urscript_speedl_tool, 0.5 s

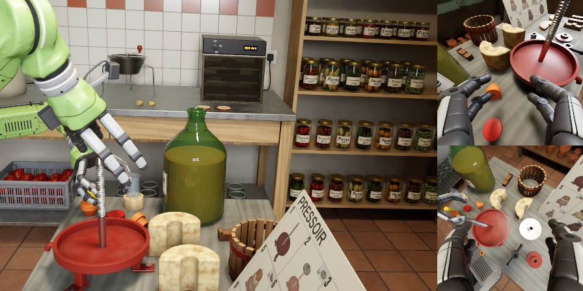R -174 253 695, 34 85 40, 67 8 -74, 126, tips 18 -74 147, 18 74 147, -18 74 147, -18 -74 147. L -242 447 970, 59 59 -54, -71 8 -70, 66, tips 18 41 147, 18 -41 147, -18 -41 147, -18 41 147. Camera 564, 2 31 95, 100 -5 0

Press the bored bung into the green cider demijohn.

speedl(in_tool([0.000, 0.000, 0.000, 0.00, 0.00, 0.00]), a=5) # right
rq_move(0) # right
set_thumb([0.000, 0.000, 0.000]) # right
set_index([0.000, 0.000, 0.000]) # right
set_middle([0.000, 0.000, 0.000]) # right
set_ring([0.000, 0.000, 0.000]) # right
speedl(in_tool([-0.005, -0.094, 0.075, 0.19, 0.19, -0.30]), a=5) # left
rq_move(123) # left
set_thumb([0.000, 0.000, 0.000]) # left
set_index([0.000, 0.000, 0.000]) # left
set_middle([0.000, 0.000, 0.000]) # left
set_ring([0.000, 0.000, 0.000]) # left
